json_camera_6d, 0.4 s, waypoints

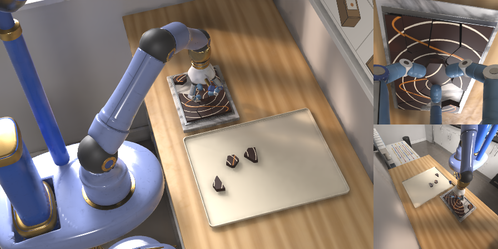R 58 -105 2065, 8 64 77, -98 -7 16, 32, tips 0 -25 133, 21 12 133, -19 12 133. Base. Camera 2428, -8 -63 -77
{"arm": {"position": [0.058, -0.105, 2.065], "rotation": [-0.159, 0.768, -0.621, -0.984, -0.073, 0.161], "gripper": 0.032, "thumb": [0.000, -0.025, 0.133], "index": [0.021, 0.012, 0.133], "middle": [-0.019, 0.012, 0.133]}, "base": [0.000, 0.000, 0.000]}

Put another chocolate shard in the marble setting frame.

{"arm": {"position": [0.004, -0.142, 2.106], "rotation": [0.347, 0.707, -0.616, -0.935, 0.314, -0.167], "gripper": 0.018, "thumb": [0.000, -0.018, 0.129], "index": [0.012, 0.007, 0.128], "middle": [-0.011, 0.006, 0.128]}, "base": [0.000, 0.000, 0.000]}
